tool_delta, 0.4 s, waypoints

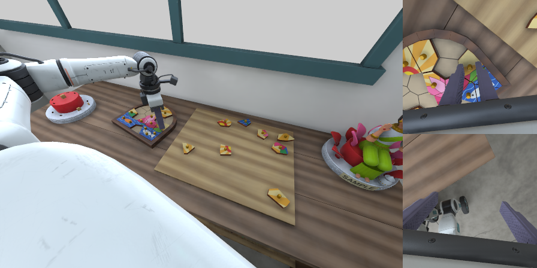R 443 311 -89, 0 100 0, 49 0 -87, 128. L -180 452 482, 0 100 0, 38 0 -93, 24. Base. Head 36 47. Camera 495, 0 73 68, 100 0 0

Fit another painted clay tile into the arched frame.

R500500500 L512516464500500500500 B500500500 E500500
